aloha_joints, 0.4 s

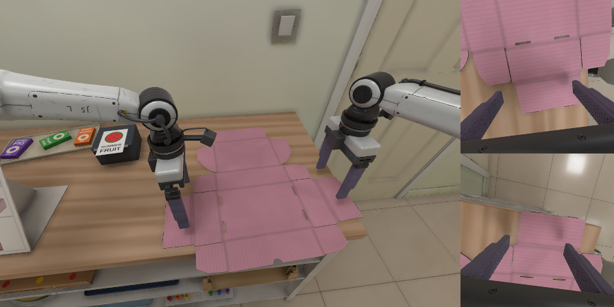R joints 86 36 -93 76 90 -88 -65, 536 -236 51, -7 -2 -100, -97 -25 7, 100. L joints 101 37 -114 104 -80 71 -13, 429 155 51, -7 -4 -100, -97 -25 7, 128. Torso joints 394. Base. Head 6 45. Camera 151 9 506, 71 7 -70, 10 -99 0
[1.769, 0.650, -1.984, 1.820, -1.403, 1.243, -0.222, 1.00, 1.501, 0.631, -1.617, 1.322, 1.568, -1.535, -1.134, 0.78, 0.394, 0.000, 0.000, 0.000, 0.100, 0.781]

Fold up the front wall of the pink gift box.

[1.678, 0.544, -1.879, 1.652, -1.387, 1.082, -0.274, 1.00, 1.524, 0.773, -1.632, 1.836, 1.483, -1.463, -0.759, 0.78, 0.389, 0.000, 0.000, 0.000, 0.100, 0.781]
